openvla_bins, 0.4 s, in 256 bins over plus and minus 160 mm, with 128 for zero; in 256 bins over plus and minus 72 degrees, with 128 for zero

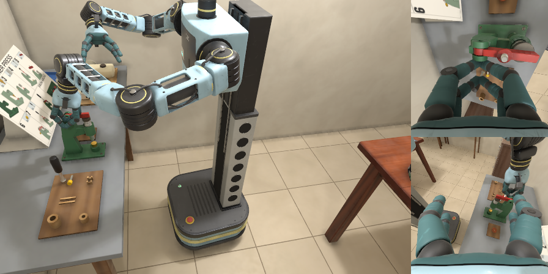R -396 -306 1036, 31 90 -30, -88 15 -45, 112, tips 19 -66 131, 19 66 131, -19 66 131, -19 -66 131. L -486 -52 942, -35 75 57, 91 13 38, 0, tips 18 5 129, 19 -4 130, -19 -5 130, -19 5 129. Base. Camera 1574, 4 -75 -66

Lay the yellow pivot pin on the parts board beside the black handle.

128 127 129 128 128 128 255 128 128 128 128 128 128 128 128 128 128 128 128 132 140 115 128 128 128 1 128 128 128 128 128 128 128 128 128 128 127 128 128 128 128
